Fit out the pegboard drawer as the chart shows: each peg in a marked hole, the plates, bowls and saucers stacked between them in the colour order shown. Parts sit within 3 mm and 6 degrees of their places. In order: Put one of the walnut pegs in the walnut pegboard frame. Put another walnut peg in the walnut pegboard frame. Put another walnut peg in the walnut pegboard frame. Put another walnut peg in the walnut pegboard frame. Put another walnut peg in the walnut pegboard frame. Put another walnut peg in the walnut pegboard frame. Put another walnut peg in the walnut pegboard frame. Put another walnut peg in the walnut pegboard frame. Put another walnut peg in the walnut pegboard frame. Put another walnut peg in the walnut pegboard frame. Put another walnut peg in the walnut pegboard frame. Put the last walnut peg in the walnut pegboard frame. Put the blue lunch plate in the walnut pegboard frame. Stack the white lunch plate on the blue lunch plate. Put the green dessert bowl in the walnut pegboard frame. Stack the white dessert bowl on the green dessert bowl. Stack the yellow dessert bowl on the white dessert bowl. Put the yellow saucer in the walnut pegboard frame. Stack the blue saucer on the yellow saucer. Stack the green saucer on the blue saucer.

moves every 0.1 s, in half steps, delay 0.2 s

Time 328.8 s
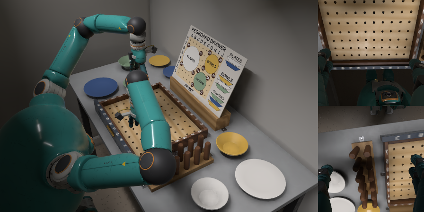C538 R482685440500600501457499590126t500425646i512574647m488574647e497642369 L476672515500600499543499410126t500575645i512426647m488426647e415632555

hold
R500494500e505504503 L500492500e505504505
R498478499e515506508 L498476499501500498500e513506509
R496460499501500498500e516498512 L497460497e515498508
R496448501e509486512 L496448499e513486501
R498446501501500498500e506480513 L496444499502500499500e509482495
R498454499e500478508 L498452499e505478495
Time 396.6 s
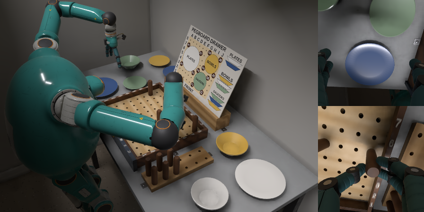C538 R512716485500600500570499429015t500484645i512516646m488516646e501657412 L433702609500600500550499413126t500575645i512426647m488426647e361637626

R500508500
R500500500
hold
hold
hold
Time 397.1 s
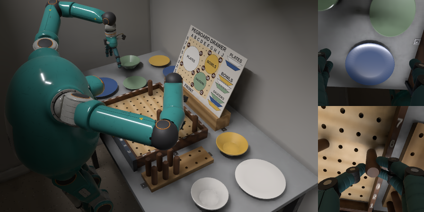C538 R512716485500600499570499429015t500484645i512516646m488516646e501657412 L433702609500600500550499413126t500575645i512426647m488426647e361637626

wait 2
Rt500510496i500491496m500492497
R500498500t500501500i500499500m500499500
Rt500499500i500501500m500501500
R500496500t500498500i500503500m500503500
R500490500t500497500i500504500m500504500
R500480500t500494500i500506500m500506500
R502470499500502500500t500494500
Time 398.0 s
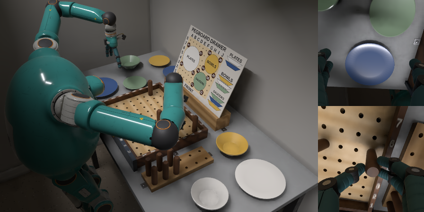C538 R512716485500600500570499429019t500482646i512518647m488518646e501657412 L433702609500600500550499413126t500575645i512426647m488426647e361637627

R502464499500506500500i500503500m500503500
R504472499500514500500
R506482498500520500500
R508488498500528500500
R511490495500534500500
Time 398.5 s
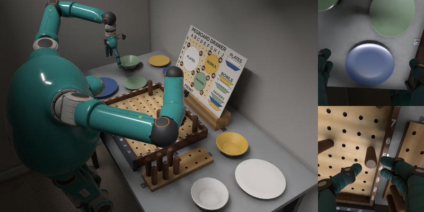C538 R513709485500600500567500425031t500476646i512524647m488524646e501654412 L433702609500600500550499413126t500575645i512426647m488426647e361637626

R513492494500538500500
R515494496500538500500
R515496496498538501500
R515496494498538501500
R515496494500538500500
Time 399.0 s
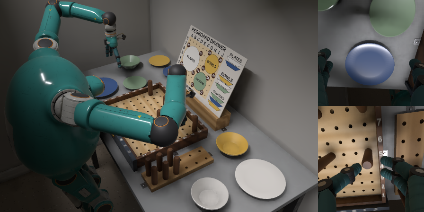C538 R516706483500600500540500409031t500475646i512524647m488524646e501653412 L433702609500600500550499413126t500575645i512426647m488426647e361637626

R517496493499538498500
R517498495499538498500
R517500495500538500500
R517500495500538500500
R517498493500538500500
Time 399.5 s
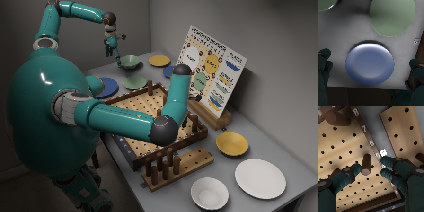C538 R520705482500600499506499400031t500475646i512524647m488524646e501653411 L433702609500600500550499413126t500575645i512426647m488426647e361637626

R517498493500538500500
R519500493500538500500
R517500493499538498500
R517500495499538498500
R517500495500538500500e500492500
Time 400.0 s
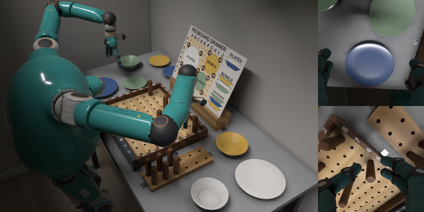C538 R525705480499600500470500405031t500475646i512524647m488524646e500653411 L433702609500600500550499413126t500575645i512426647m488426647e361637626

R517500495500538500500
R519500493500538500500
R519500493500538500500
R519500493500538500500
R517500495499538498500
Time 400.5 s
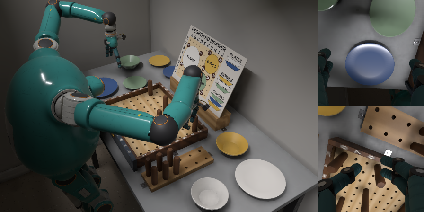C538 R529705479500600500438500421031t500475646i512524647m488524646e500651411 L433702609500600500550499413126t500575645i512426647m488426647e361637627

R517500495499538498500
R517502493500538500500
R517502493500538500500
R519500493500538500500
R519500495500538500500
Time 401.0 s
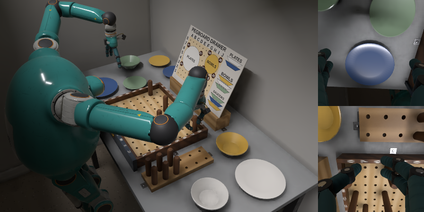C538 R534705477500600500415500448031t500475646i512524647m488524646e501652411 L433702609500600500550499413126t500575645i512426647m488426647e361637627

R517500495498538501500
R517500493498538499500
R517500493499538498500
R517502493500536500500
R517502495500534500500
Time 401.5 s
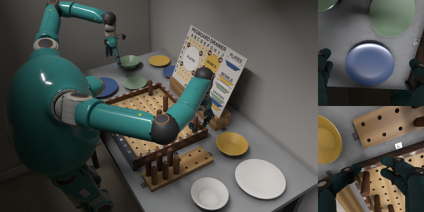C538 R539705475500600500402500482031t500475646i512524647m488524646e501652412 L433702609500600500550499413126t500575645i512426647m488426647e361637627

R515500496500530500500
R514500496500526500500
R510500497499522498500
R508500498499516498500
R504500499500510500500
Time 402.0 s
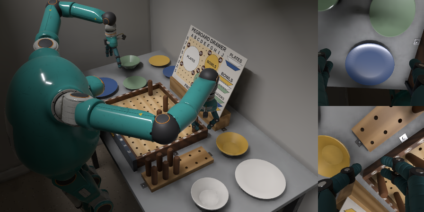C538 R543705474500600500401500512031t500475646i512524647m488524646e502652413 L433702609500600500550499413126t500575645i512426647m488426647e361637627

R502500499500506500500
R502500499500504500500
hold
hold
B499501499
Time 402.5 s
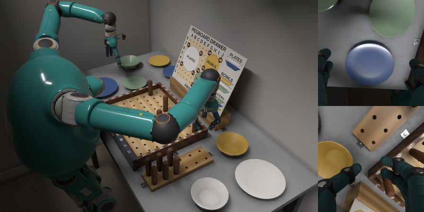C538 R545705473500600500402500521031t500475646i512524647m488524646e502652414 L433702609500600500550499413126t500575645i512426647m488426647e361637627

B494505493
B485512482
B474521470
B467528462
B463531458
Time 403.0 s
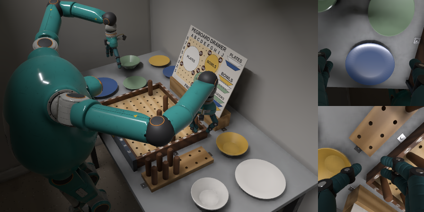C538 R539706469499600500403499525031t500475646i512524647m488524646e496652412 L433702608500600500547500412126t500575645i512426647m488426647e360637628

B465530459
B470525465
B479518475
B489509487
hold
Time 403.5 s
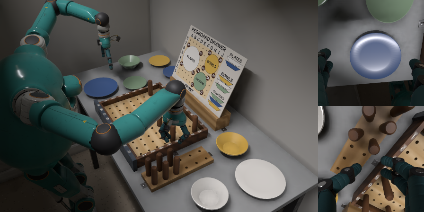C538 R510705453500600500408500539031t500475646i512524647m488524646e460652402 L425702606500600499534499406126t500575645i512426647m488426647e357637636

hold
hold
hold
hold
hold
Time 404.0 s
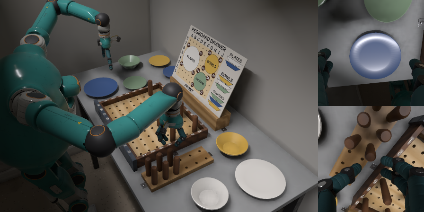C538 R509705452500600500408500540031t500475646i512524647m488524646e455652401 L425702606500600500533500406126t500575645i512426647m488426647e357637637

hold
R502506493
R501510489
R501524489
R501540496
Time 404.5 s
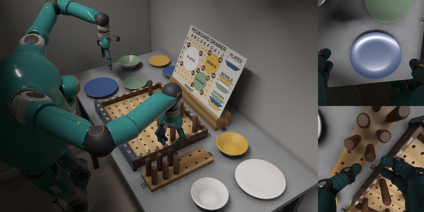C538 R508706451500600500408500540031t500475646i512524647m488524646e455652401 L425702606500600500533499406126t500575645i512426647m488426647e357637637

R500546500
R500538500
R500526500
R498516501
R500508500
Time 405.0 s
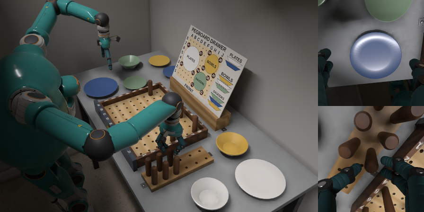C538 R509715450500600500408500540031t500475646i512524647m488524646e454656400 L425702606500600499533499406126t500575645i512426647m488426647e357637637

hold
R500500500
hold
Rt500504500i500495500m500496500
Rt500505500m500490500
R498498499t500505500i500495500m500494500
Rt500505500i500494500m500495500
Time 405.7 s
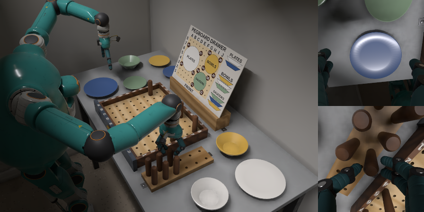C538 R509717450500600500408500540030t500476646i512523647m488523646e454657400 L425702606500600500533499406126t500575645i512426647m488426647e357637637

Rt500505500i500495500m500496500
Rt500505499i500496499m500496499
Rt500516493i500488495m500488495
Rt500525487i500481491m500482492
R500498500t500522489i500483492m500484493
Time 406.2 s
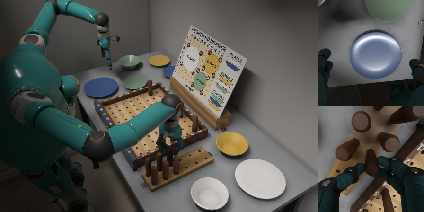C538 R508716450500600500408500540018t500482646i512518647m488516647e454657400 L425702606500600500533499406126t500575645i512426647m488426647e357637637

R500490500t500521490i500482493m500485494
R500480500
R500464500500498500500m500484494
R499446502500496500500
R495430505500492500500t500515494i500486495m500488496
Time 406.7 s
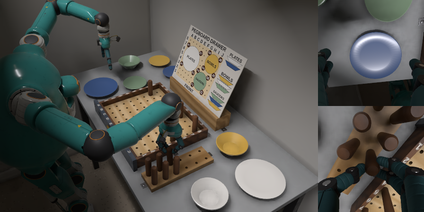C538 R508714450500600500408500540014t500484645i512517646m488514646e454656400 L425702606500600500533499406126t500575645i512426647m488426647e357637637

R488424509501486502500t500514494m500490496
R479430516500484500500i500487495
R471442524500482500500
R461462533498482501500
R451478542499480502500
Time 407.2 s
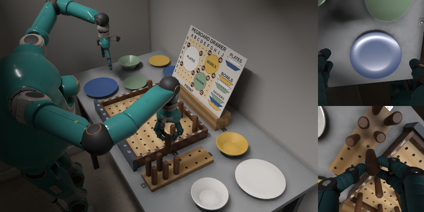C538 R506697452500600500405500531015t500484645i512517646m488514646e454650401 L425702606500600500533499406126t500575645i512426647m488426647e357637637

R442496553501478502500
R434510563500476500500
R435518573500474500500
R444520583501472502500
R459522594501472502500e534512559
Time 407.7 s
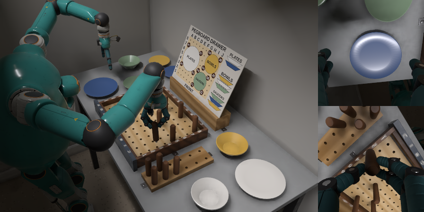C538 R492693465500600499401500512015t500484645i512517646m488514646e455648403 L425702606500600500533499406126t500575645i512426647m488426647e357637637

R473522598500472500500
R488518601502472499500
R498520600502474501500
R503520596500476500500
R505522588500476500500
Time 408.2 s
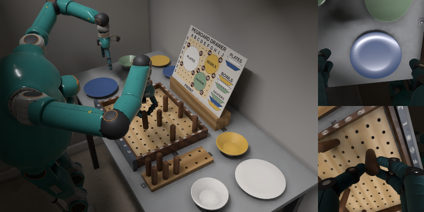C538 R482698490500600499401500486015t500484645i512517646m488514646e464652420 L425702606500600500533499406126t500575645i512426647m488426647e357637637

R503524574502480499500t500516494i500485495m500488496
R503528557502484499500t500514494i500487495m500490496
R502530539501488498500
R501530520502492499500
R500524508500496500500t500514495m500491497
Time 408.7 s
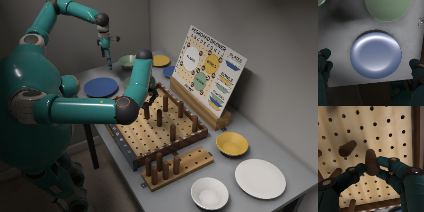C538 R483705512499600499406499466015t500483645i512517646m488514646e469656440 L425702606500600500533500406126t500575645i512426647m488426647e357637637

R501516502
hold
Ri500488496
Rt500513495
hold
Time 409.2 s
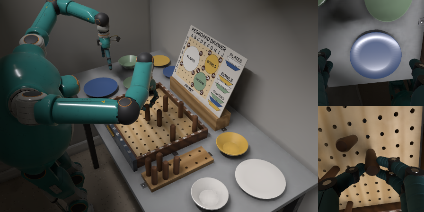C538 R483710514500600499407499463015t500483645i512517646m488514646e469659443 L425702606500600500533499406126t500575645i512426647m488426647e357637637

R500502500t500512495i500489496m500492497
R500504500
R500508500
R500510500
R500510500
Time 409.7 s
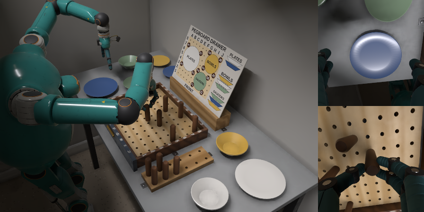C538 R483711514500600499407499463015t500483645i512517647m488514646e469659443 L425702606500600500533499406126t500575645i512426647m488426647e357637637

R500510500
R500510500
R500510500
R500510500
R500512500
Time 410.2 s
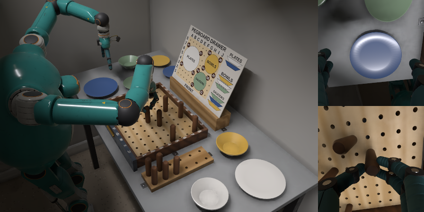C538 R484713514500600499407500463015t500483645i512517647m488514646e469661443 L425702606500600500533499406126t500575645i512426647m488426647e357637637

R500510500
R500510500
R500508500
R500500500t500513495i500488496m500491497
Rt500515493i500487495m500490496
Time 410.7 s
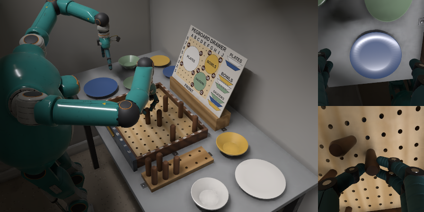C538 R484716514500600499407500463015t500483645i512517646m488514646e469662443 L425702606500600500533499406126t500575645i512426647m488426647e357637637

hold
Rt500515494
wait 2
R500498500t500513495i500488496m500491497
Rt500506498i500494498m500496499
Rt500499500i500501500m500501500
R500498500t500498500i500502500m500502500
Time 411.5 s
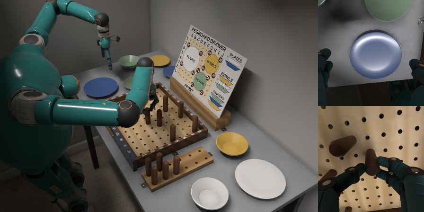C538 R484716514500600499407499463015t500483645i512517646m488514646e469662443 L425702606500600500533499406126t500575645i512426647m488426647e357637637

R500490500t500497500i500503500m500503500
R500482500t500497500i500504500m500504500
R499470498t500495500i500505500m500507500
R502462493500502500500
R509464481500508500500i500502500m500505500
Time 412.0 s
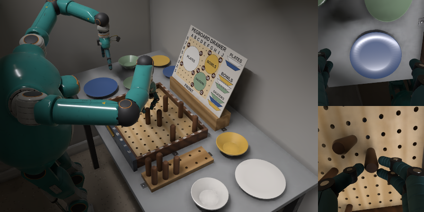C538 R484713514500600499407500463023t500479645i512521647m488518646e469661443 L425702606500600500533499406126t500575645i512426647m488426647e357637637

R515474465500514500500
R524484442500518500500t500499500
R531490423500522500500
R536494412500526500500
R539496405500528500500
